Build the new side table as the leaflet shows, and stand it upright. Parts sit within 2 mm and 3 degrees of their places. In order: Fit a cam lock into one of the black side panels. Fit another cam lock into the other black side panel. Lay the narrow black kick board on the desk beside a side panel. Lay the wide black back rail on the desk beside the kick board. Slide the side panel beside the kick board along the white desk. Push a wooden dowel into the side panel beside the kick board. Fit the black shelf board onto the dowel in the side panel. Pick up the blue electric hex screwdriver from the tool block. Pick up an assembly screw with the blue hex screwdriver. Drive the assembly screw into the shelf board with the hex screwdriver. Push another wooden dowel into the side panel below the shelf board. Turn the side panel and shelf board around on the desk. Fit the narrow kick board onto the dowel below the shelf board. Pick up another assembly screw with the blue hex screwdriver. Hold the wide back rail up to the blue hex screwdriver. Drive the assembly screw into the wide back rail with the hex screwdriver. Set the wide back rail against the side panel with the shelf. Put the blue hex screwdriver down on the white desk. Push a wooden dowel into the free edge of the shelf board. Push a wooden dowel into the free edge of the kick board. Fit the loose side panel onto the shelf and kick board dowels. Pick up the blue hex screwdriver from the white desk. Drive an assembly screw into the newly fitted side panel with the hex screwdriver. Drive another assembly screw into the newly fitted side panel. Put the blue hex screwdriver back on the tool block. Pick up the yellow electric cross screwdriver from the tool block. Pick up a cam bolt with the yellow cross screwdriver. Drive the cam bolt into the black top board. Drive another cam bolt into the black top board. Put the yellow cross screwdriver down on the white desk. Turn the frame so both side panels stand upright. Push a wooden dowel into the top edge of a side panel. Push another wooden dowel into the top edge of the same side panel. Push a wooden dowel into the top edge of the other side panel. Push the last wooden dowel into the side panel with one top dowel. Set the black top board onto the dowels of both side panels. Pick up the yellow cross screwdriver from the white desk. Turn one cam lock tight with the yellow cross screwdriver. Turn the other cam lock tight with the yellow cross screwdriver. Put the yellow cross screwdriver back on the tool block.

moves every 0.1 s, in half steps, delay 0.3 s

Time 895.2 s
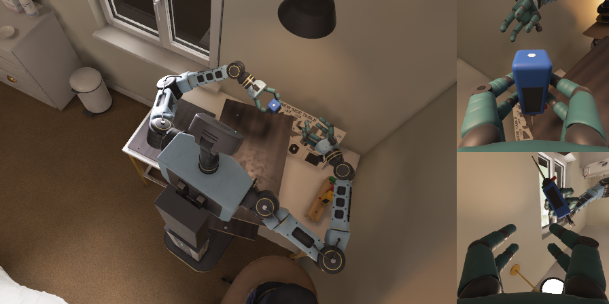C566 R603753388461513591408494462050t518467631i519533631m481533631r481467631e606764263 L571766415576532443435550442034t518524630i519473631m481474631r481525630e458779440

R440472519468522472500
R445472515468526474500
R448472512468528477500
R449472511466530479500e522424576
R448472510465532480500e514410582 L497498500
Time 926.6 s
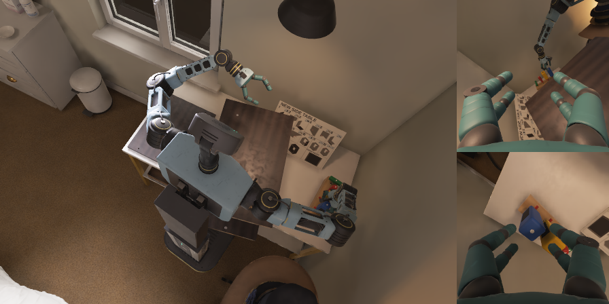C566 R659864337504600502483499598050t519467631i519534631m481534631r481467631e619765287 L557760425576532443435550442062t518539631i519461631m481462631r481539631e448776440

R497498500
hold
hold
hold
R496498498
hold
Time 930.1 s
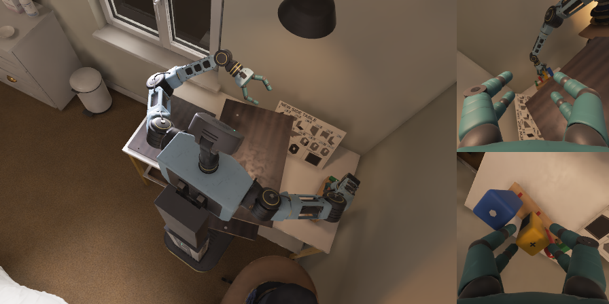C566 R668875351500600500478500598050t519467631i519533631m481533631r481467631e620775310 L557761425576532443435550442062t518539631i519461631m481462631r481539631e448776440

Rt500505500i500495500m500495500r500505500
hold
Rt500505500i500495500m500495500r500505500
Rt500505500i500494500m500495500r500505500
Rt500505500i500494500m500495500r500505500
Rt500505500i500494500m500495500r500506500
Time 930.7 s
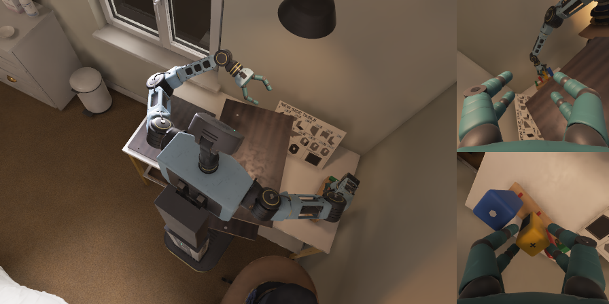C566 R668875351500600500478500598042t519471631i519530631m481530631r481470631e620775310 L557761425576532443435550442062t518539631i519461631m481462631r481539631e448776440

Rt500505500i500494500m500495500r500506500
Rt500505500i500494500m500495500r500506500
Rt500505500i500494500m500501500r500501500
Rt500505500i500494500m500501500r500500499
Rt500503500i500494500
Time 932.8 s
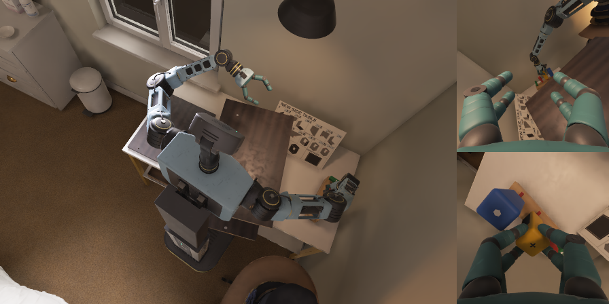C566 R668875351501600500478500598013t519486629i519515631m481520630r481480630e620775310 L557761425576532443435550442062t518539631i519461631m481462631r481539631e448776440

R497438500t499528483i500457465m500455468r500547467
R496430498t499531480i500454459m500452462r500550461e506462479
R496424498t499534476i500451452m500449456r500552454
R494424500r500552455
R494428500t499533477
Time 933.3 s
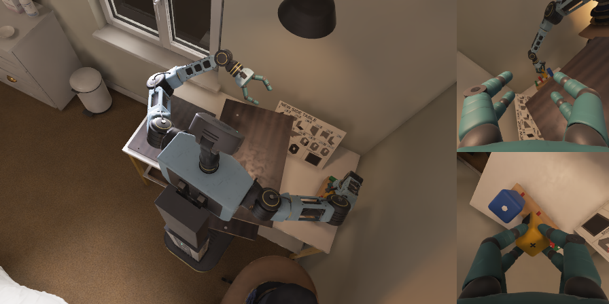C566 R668867351500600500478500598012t519486629i519515631m481520630r481480630e621770306 L557761425576532443435550442062t518539631i519461631m481462631r481539631e448776440

R496434498i500452453
R496454498
R497474500
hold
hold
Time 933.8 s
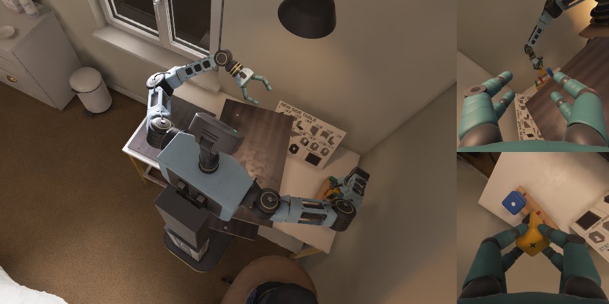C566 R668853351500600500478500598012t520486629i519514630m481520630r481480630e622763300 L557761425576532443435550442062t518539631i519461631m481462631r481539631e448776440

hold
hold
hold
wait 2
R496498498
hold
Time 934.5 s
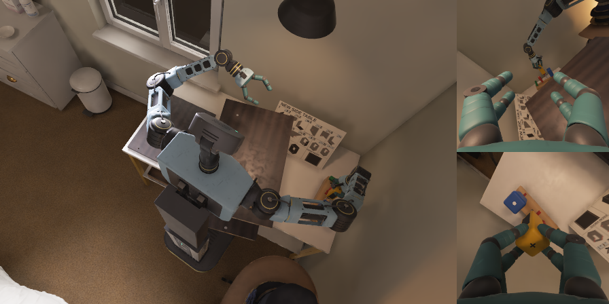C566 R668852351499600500478500598012t520486629i519514630m481520630r481480630e622762299 L557761425576532443435550442062t518539631i519461631m481462631r481539631e448776440

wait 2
R475486511502494496500
R454476523504486492500
R427462538507476486500
R411450546508470485500
R399438554510466484500t498533478i501452452m501450456r501552454
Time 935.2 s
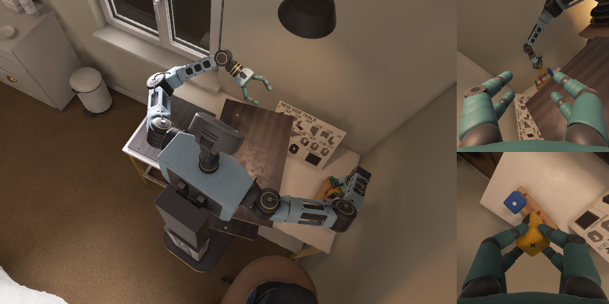C566 R667852351500600500477500597012t520486629i519514630m481520630r481480630e622762299 L557761425576532443435550442062t518539631i519461631m481462631r481539631e448776440

R393428556509464482500
R396420556509464482500
R397414555509464482500e496482485
R400408552510466484500e498480494 Le500496500
R403404550508468485500
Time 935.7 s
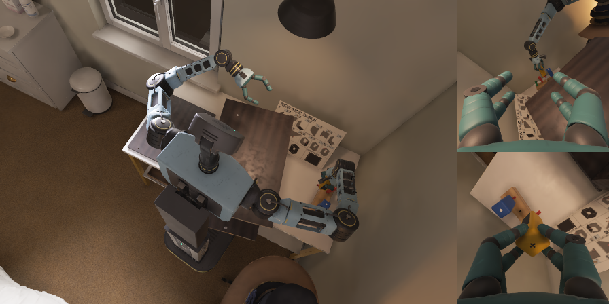C566 R651842360510599506458498591012t519486629i519514630m481520630r481480630e620759290 L557761425576532443435550442062t518539631i519461631m481462631r481539631e448776440

R406402547508468485500
R411398546507470486500i501452452m501450456r501552455
R414396546507470486500
R417394544507470486500
R418390542507472486500e505460535
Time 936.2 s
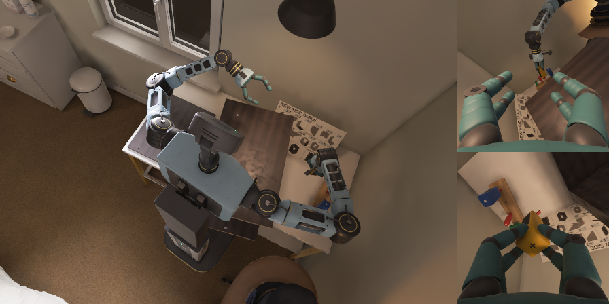C566 R631824371520597516438500578012t519486629i519514630m481520630r481480630e619756287 L557761425576532443435550442062t518539631i519461631m481462631r481539631e448776440

R421388540507472486500
R423384539507474486500
R424384537505474488500t498532479i501452452m501450456r501552455
R426382539505474488500i501452452m501450456r501552455
R427382538505474488500i501452452m501450456r501552455
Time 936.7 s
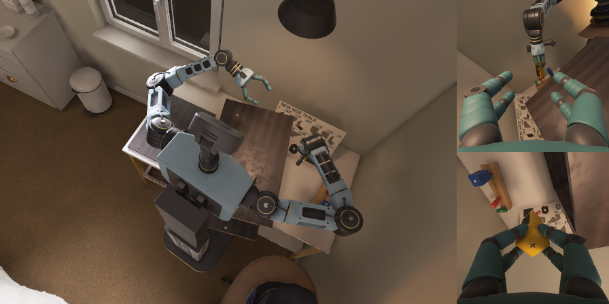C566 R615803381525593525423503564012t519486629i519514630m481520630r481480630e620750293 L557761425576532443435550442062t518539631i519461631m481462631r481539631e448776440

R430380535507476489500i501452452m501450456r501552455
R432380534507476489500i501452452m501450456r501552455e483436551
R436382533507478489500i501452452m501450456r501552455
R441390529507480489500i501452452m501450456r501552455
R450408524505484491500i501452452m501450456r501552455
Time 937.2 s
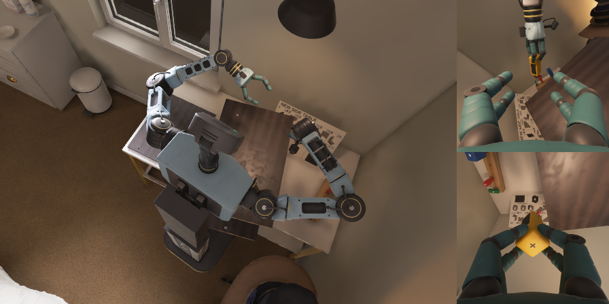C566 R601779389528590534414508550012t519486629i519514630m481520630r481480630e620739303 L557761425576532443435550442062t518539631i519461631m481462631r481539631e448776440

R460428518505486493500i501452452m501450456r501552455
R476454509i501452452m501450456r501552455
Ri501452452m501450456r501552455
R496490498i501452452m501450456r501552455
Ri501452452m501450456r501552455
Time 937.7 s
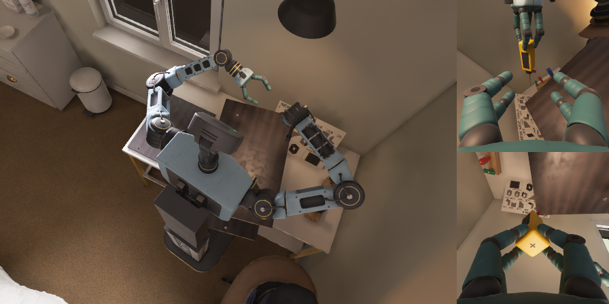C566 R590758395529587540409513538012t519486629i519514630m481520630r481480630e616728311 L557761425576532443435550442062t518539631i519461631m481462631r481539631e448776440

Ri501452452m501450456r501552455
Ri501452452m501450456r501552455
Ri501452452m502450456r502552455
R497498497i501452452m502450456r502552455
R499500496i501452451m502450455r502552455
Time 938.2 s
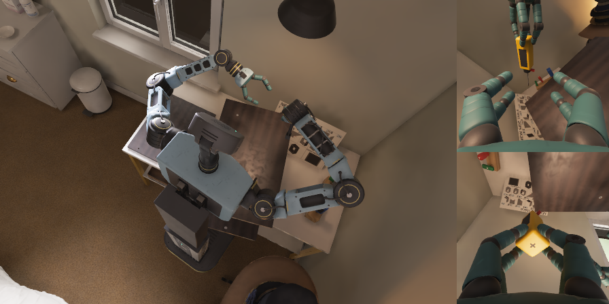C566 R588756396529586542408513537012t519486629i519514630m481520630r481480630e615727312 L557761425576532443435550442062t518539631i519461631m481462631r481539631e448776440

Ri501452451m502450455r502552455
Ri501452451m502450455r502552455
Ri501452452m502450456r502552455
Ri501452451m502450455r502552455
Ri501452451m502450455r502552455
Ri501452451m502450455r502552455
Ri501452451m502450455r502552455 L508496494501504502500
Ri501452451m502450455r502552455 L528490487504510505500
Ri502452451m502450455r502552455 L557484478506520510500
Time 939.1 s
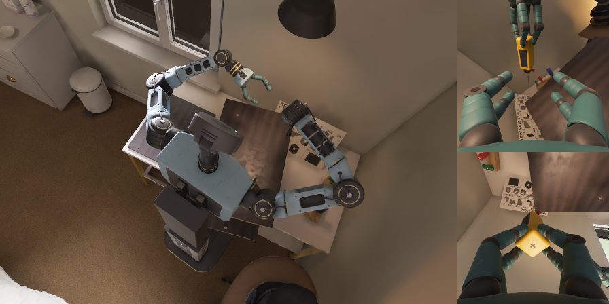C566 R588756396529586542408513537012t519486629i519514630m481520630r481480630e615727312 L557761425576532443435550442062t518539631i519461631m481462631r481539631e448776440

Ri502452451m502450455r502552455 L585478468510530515500
Ri502452451m502450455r502552455 L598474465511534517500
Ri502452451m502450455r502552455 L598474462511534517500
Ri502452451m502450455r502552455 L583482459510526515500
Ri502452451m502450455r502552455 L563496457508516509500
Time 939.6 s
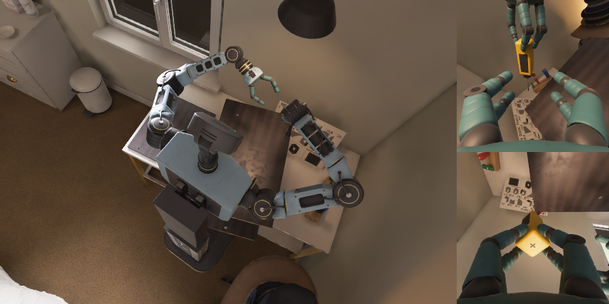C566 R588756396529586542408513537012t519486629i519514630m481520630r481480630e615727312 L566758422566538435426547452062t518539631i519461631m481462631r481539631e460773441

Ri502452451m502450455r502552455 L544508456
Ri502452451m502450455r502552455 L531518459503502500500
Rt498532480i502452452m502450455r502552455 L520518468
R496496501i502452452m502450455r502552455
Ri502452452m502450455r502552455
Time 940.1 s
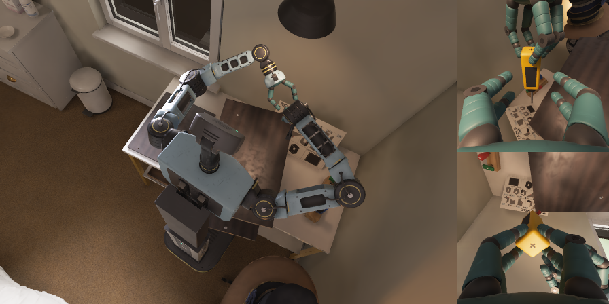C566 R589756395529586542408513537012t519486629i519514630m481520630r481480630e615727312 L582757414552546429416543467062t518539631i519461631m481462631r481539631e484763437

Ri502452451m502450455r502552455 L499500496
Ri502452451m502450455r502552455
Ri502452451m502450455r502552455
Ri502452452m502450455r502552455
Ri502452452m502450455r502552455
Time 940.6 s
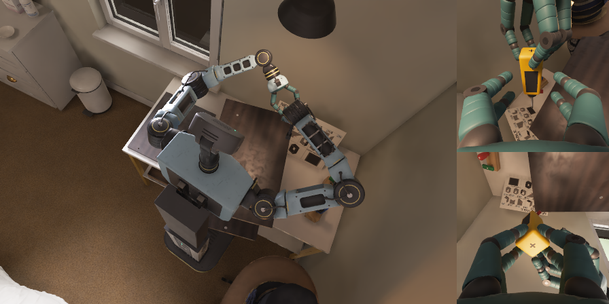C566 R589756396529586542408513537012t519486629i519514630m481520630r481480630e615727312 L584759411552547429416543467062t518539631i519461631m481462631r481539631e486764435

Ri502452451m502450455r502552455 L494500500
Ri502452451m502450455r502552455 L493500501
Ri502452451m502450455r502552455
Ri502452451m502450455r502552455
Ri502452451m502450455r502552455
Ri502452451m502450455r502552455
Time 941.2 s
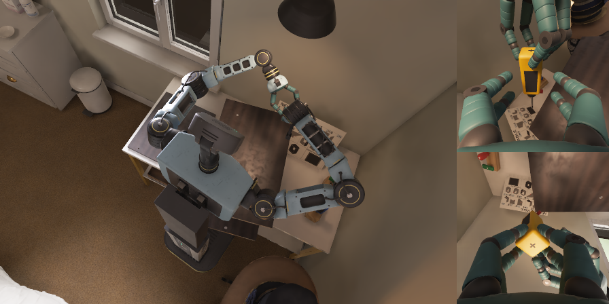C566 R589756396529586542408513537012t519486629i519514630m481520630r481480630e615727312 L584759411552547429416543467062t518539631i519461631m481462631r481539631e486765436

Ri502452451m502450455r502552455
Ri502452451m502450455r502552455 L497498497
Ri502452451m502450455r502552455 L505504488
Ri502452451m502450455r502552455 L513510478
Ri502452451m502450455r502552455 L522518471
Ri502452451m502450455r502552455 L526518468e518498490
Ri502452451m502450455r502552455 L522516471e518500490
Ri502452451m502450455r502552455 L518514475
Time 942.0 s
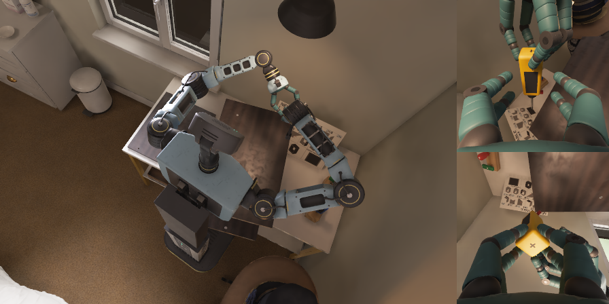C566 R589756396529586542408513537012t519486629i519514630m481520630r481480630e615727312 L585760410552547429416543467062t518539631i519461631m481462631r481539631e487765435

Ri502452451m502450455r502552455 L512512477
Ri502452451m502450455r502552455 L509512479
Ri502452451m502450455r502552455 L509510479
Ri502452451m502450455r502552455 L507510481
Ri502452451m502450455r502552455 L506508485
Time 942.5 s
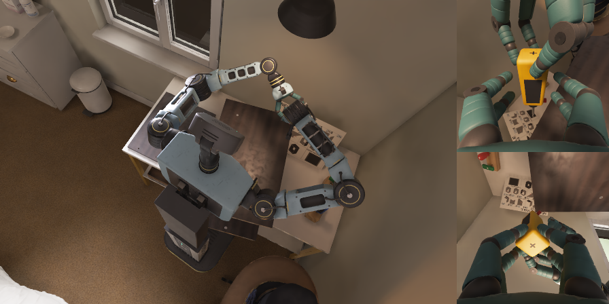C566 R589756396529586542408513537012t519486629i519514630m481520630r481480630e615727312 L590764404552547429416543467062t518539631i519461631m481462631r481539631e490766433

Ri502452451m502450455r502552455 L501504492
Ri502452451m502450455r502552455
Ri502452451m502450455r502552455
Ri502452451m502450455r502552455
Ri502452451m502450455r502552455
